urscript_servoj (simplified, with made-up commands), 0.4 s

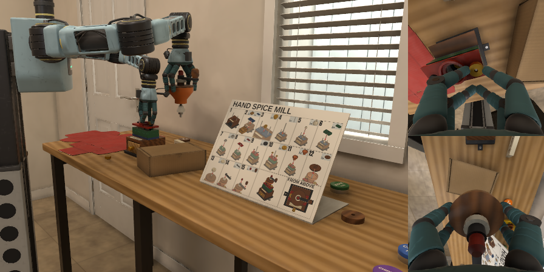R joints 92 40 -79 96 -87 102 -146, 490 -158 302, 0 0 -100, 92 39 0, 76, tips 19 -45 131, 19 47 131, -19 47 131, -19 -45 131. L joints 86 29 -98 105 -92 81 -9, 404 55 152, -8 -1 -100, 8 -100 0, 19, tips 19 18 131, 19 -17 131, -19 -5 127, -19 7 127. Torso joints 818. Base. Camera 148 -1403 406, 32 92 -21, 95 -33 1
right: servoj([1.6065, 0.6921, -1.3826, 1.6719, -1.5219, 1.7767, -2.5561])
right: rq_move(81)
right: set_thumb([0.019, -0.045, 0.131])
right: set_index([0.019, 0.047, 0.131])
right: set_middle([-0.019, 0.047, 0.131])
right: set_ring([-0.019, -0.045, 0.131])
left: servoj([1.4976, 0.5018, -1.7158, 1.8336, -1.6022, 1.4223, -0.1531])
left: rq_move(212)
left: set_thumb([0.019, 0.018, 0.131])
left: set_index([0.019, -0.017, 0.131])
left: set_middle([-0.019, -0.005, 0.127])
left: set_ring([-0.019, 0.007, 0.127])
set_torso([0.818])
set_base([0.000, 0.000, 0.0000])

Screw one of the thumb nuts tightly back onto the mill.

right: servoj([1.6021, 0.6938, -1.3848, 1.6757, -1.5261, 1.7716, -2.5550])
right: rq_move(115)
right: set_thumb([0.018, -0.017, 0.128])
right: set_index([0.026, 0.004, 0.122])
right: set_middle([-0.012, 0.005, 0.122])
right: set_ring([-0.015, -0.005, 0.122])
left: servoj([1.5316, 0.4878, -1.7695, 1.8275, -1.6417, 1.4519, -1.2611])
left: rq_move(246)
left: set_thumb([0.019, 0.005, 0.126])
left: set_index([0.019, 0.002, 0.123])
left: set_middle([-0.019, 0.002, 0.123])
left: set_ring([-0.019, -0.001, 0.123])
set_torso([0.822])
